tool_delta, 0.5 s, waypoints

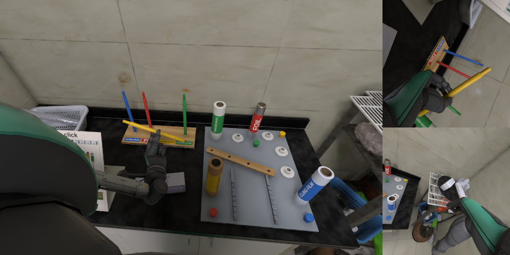R 566 198 101, 0 100 0, 52 0 85, 96, tips 15 -12 123, 21 106 124, 4 106 125, -13 107 122, -28 104 102. L -126 510 472, 19 -44 88, 43 -76 -48, 8, tips 15 -35 124, 24 -58 126, 6 -58 125, -10 -43 56, -22 -41 51. Base. Head 31 45. Camera 1497, 0 71 70, 100 0 0

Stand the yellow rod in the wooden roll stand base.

R500500500 L492454571495461560492t503476491i497514495m500510495r500500500l500500500 B500500500
